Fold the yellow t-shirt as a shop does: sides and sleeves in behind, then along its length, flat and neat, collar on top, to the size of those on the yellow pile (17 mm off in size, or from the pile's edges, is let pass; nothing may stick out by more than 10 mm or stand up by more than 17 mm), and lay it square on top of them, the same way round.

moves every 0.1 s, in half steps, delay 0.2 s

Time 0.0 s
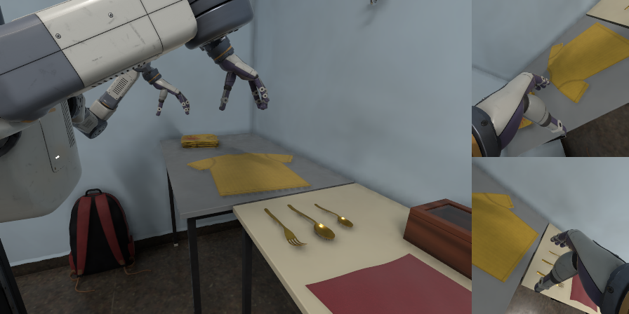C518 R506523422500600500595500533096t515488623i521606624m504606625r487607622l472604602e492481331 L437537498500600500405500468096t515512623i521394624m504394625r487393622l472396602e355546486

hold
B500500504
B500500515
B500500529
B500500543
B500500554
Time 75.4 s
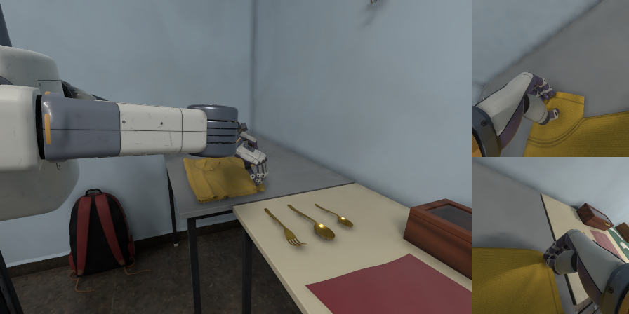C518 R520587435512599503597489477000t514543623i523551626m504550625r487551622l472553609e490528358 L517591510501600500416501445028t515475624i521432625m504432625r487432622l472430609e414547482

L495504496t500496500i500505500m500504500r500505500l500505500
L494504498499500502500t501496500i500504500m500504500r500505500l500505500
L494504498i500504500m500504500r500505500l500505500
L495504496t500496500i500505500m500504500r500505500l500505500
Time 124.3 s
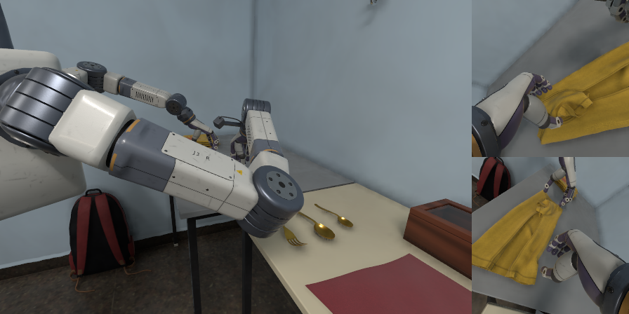C518 R504575438500600500471500596036t515521624i521572625m504573625r487573622l473575609e515555339 L469576494500600500406500467068t514495625i521412625m504411625r487411622l473413610e367502482

R526500462500508500500 L545500471500510500500 B500500523
R525500464500508500500 L543500473500508500500 B500500522
R525500464500508500500 L542500474500508500500e536500489 B500500521
R524500465500508500500 L538500476500508500500 B500500520
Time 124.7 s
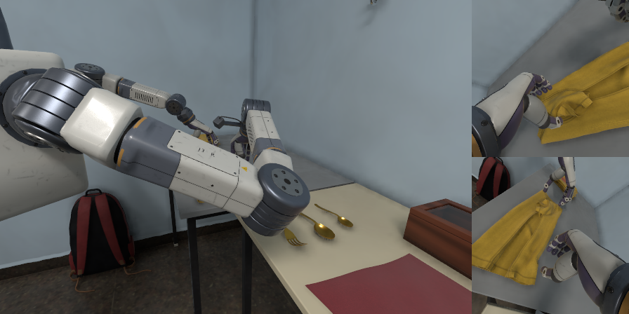C518 R504575438500600500470500596036t515521624i521572625m504573625r487573622l473575609e518553339 L468576494500600500406500467068t514495625i521412625m504411625r487411622l473413610e367505480

R523500467500508500500 L537500478501508498500 B500500519
R520500470500508500500 L535500477500508500500 B500500518
R519500472500506500500 L533500480500506500500 B500500517
R518500473500506500500 L532500481500506500500 B500500515
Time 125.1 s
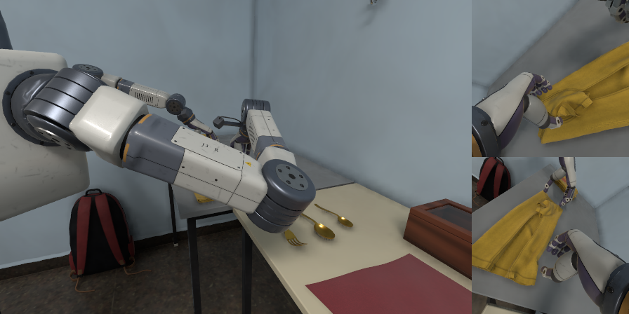C518 R504575438500600500470500596036t515521624i521572625m504573625r487573622l473575609e519552338 L468576495500600500406500467068t514495625i521412625m504411625r487411622l473413610e366505477

R517500478500506500500e506482469 L528500483500506500500 B500500514
R516500479499506502500 L524500485500504500500 B500500512
R513500482 L521500488500504500500 B500500511
R509500484500502500500 L518500489500504500500 B500500509
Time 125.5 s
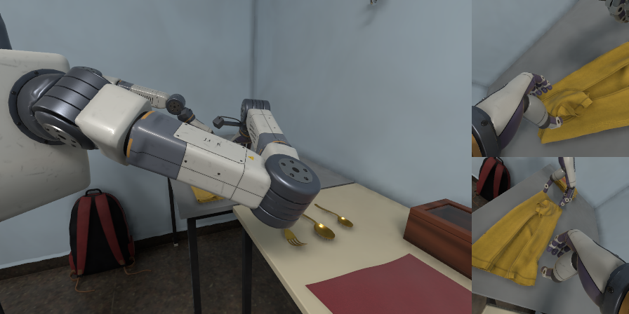C518 R504575438500600500470500596036t515521624i521572625m504573625r487573622l473575609e521549338 L468576495500600500406500467068t514495625i521412625m504411625r487411622l473413610e366507475

R507500488500502500500 L514500491 B500500508
R507500490500504500500 L510500493500502500500 B500500506
R505500494 L507500498 B500500504
R502500497 L504500498
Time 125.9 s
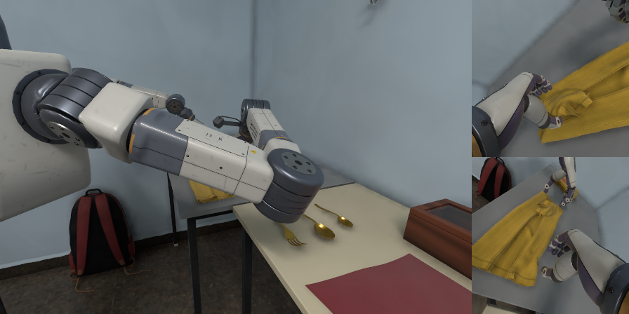C518 R503575439500600500470500595036t515521624i521572625m504573625r487573622l473575609e522546338 L468576495500600500406500466068t514495625i521412625m504411625r487411622l473413610e366508474

hold
hold
hold
R494498521t500506500i500495500m500495500r500495500l500495500 L494500498t501512500i500488500m500488500r500490500l499488495
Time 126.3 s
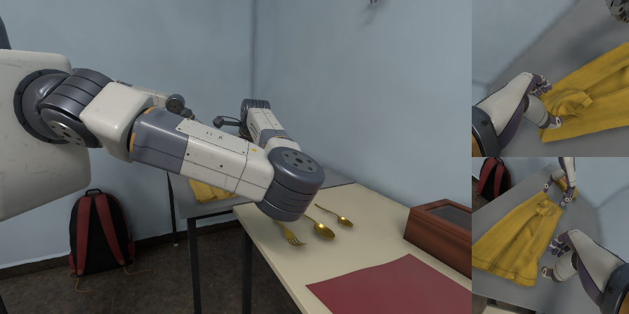C518 R504575438500600500470500596036t515521624i521572625m504573625r487573622l473575609e522546337 L468576495500600500406500466068t514495625i521412625m504411625r487411622l473413610e366508473

R490494543 L491500496499500502500t501517499i500485500m500483500r500485500l499483493
R488494556i500495500m500495500r500495500l500495500 L488500496498500503500
R486496562t501503500i500498500m500499500r500497500l500496500 L485500496t500507498i500495499r500493500
R485496566t501511498i500494499m500497499r500498500 L484500495500500503500i500497499r500496500
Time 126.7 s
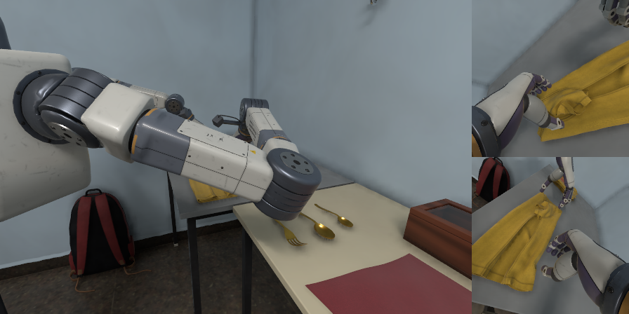C518 R502574444500600500470500595027t515526624i521568625m504568625r487569622l473571609e521549346 L467576494499600499406499466095t515508624i521398625m504398626r487399622l473402606e365508474

R484494568t501504499i500497499m500498499 L483500492499500504500m500499500l500498499
R481496571500498500500t501510497i500494499m500496499 L483502492499500504500l500498499
R480498570t499495501i500502501m500500501 L482504494499502504500
R480502570m500500501 L484504495496502505500
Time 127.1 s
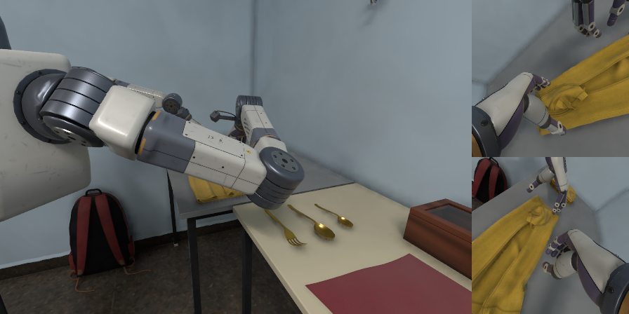C518 R499573457500600500470500595016t516533623i521564625m504566625r487566621l473568609e519552358 L463576493497600499406497466096t515512623i521396625m504394625r487394622l472397603e363506474

R479502567501500498500t499493502 L485504494496500505500
R479506564i500501500 L486506492499500504500
R479508562 L486508495499500504500
R479510557 L488508496499500504500
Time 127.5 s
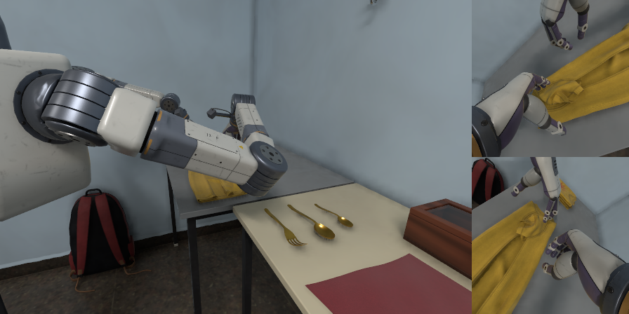C518 R494574474500600499469501595021t515529624i521565626m504565626r487566621l473568609e512552377 L459577491493600497406492467096t515512623i521395624m504394626r487393622l472396602e361506475

R479512554501498498500 L488510496498500506500
R481516548 L489510494
R482520544 L489512494498500503500
R482520537 L491514496498502503500
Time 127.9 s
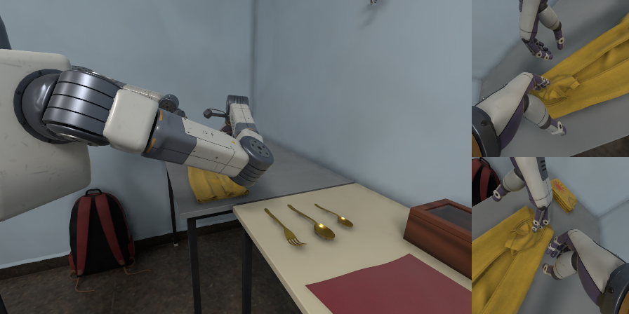C518 R490576484500600499469501595022t515529624i521565625m504565626r487566621l473568609e508552385 L457579490490599497406489467096t515512623i521395624m504394626r487393622l472396602e360506475

R484522531 L494514498499502504500
R488524526 L494514498
R490526520 L494514498
R490528517502498501500 L496514499
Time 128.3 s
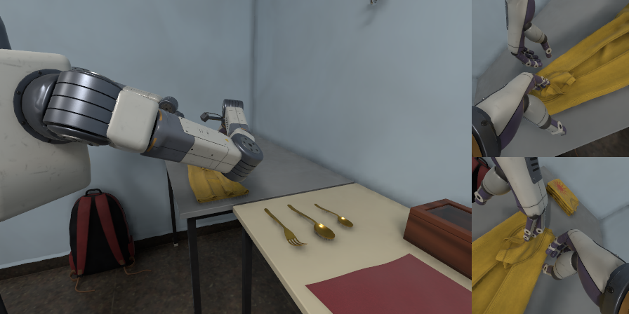C518 R486581493500600500468501595022t515529624i521565625m504565626r487566621l473568609e502553393 L455582489487599496406486468096t515512623i521395624m504394626r487393622l472396602e360507475

R492528511 L498514499e503502500
R492526507 L498514499e503500500
R496524505 L500512500e503502500
R498522503 L498512499
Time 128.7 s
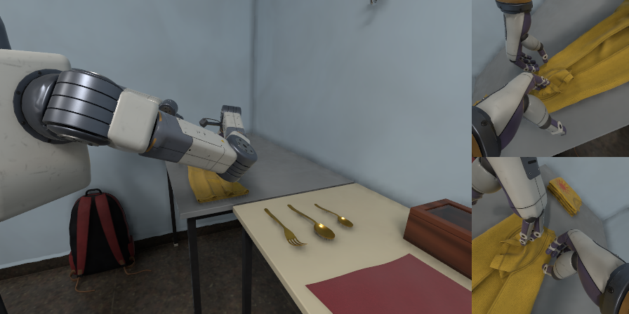C518 R484587497500600500468500595022t515529624i521565625m504565626r487566621l473568609e499555395 L454585489487599496406486468096t515512623i521395624m504394626r487393622l472396602e360508475

R496520502 L498512499
R499512502
hold
hold
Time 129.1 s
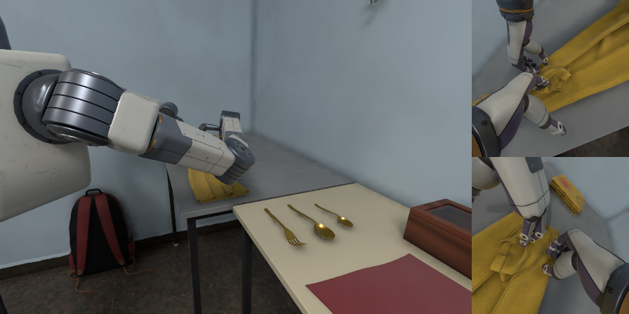C518 R484591497500600500468500595022t515528624i521565625m504565625r487566621l473568609e498556395 L454588489487599496406486468096t515512623i521395624m504394626r487393622l472396602e360509475

hold
hold
hold
hold
Rt501500500m500501500 Lm499500499
hold
hold
hold
Lm501500501
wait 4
Ri500501500
hold
hold
hold
Lm500500499
hold
hold
hold
Lm500500501
Rm499500500
hold
hold
hold
Ri500500501
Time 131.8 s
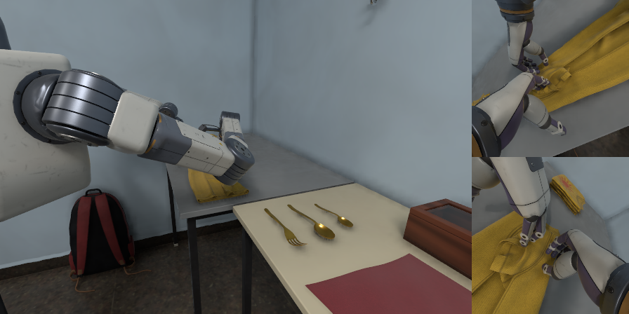C518 R484591497500600500468500595022t515528624i521565626m504565625r487566621l473568609e498556395 L454587489487599496406486468096t515512623i521395624m504394626r487393622l472396602e360509475

Rm501500500
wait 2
Lm500499499
Ri500500499
hold
Rt500500499
Lm500500501
hold
Rt500499500i500501500r500497500l500498500
Rt501504500i500498500m500499500r500494500l500495500
Rt501509498i500496499m500498499
